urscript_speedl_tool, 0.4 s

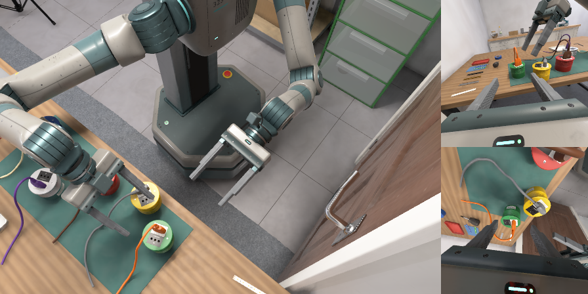R -200 818 219, 49 82 -29, 50 0 86, 90. L -31 847 288, -68 24 -70, -72 0 70, 90. Camera 1719, 0 90 43, 100 0 0

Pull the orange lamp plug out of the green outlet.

speedl(in_tool([-0.001, -0.007, 0.042, 0.12, -0.01, 0.18]), a=5) # right
rq_move(76) # right
speedl(in_tool([0.000, 0.000, 0.000, 0.00, 0.00, 0.00]), a=5) # left
rq_move(76) # left
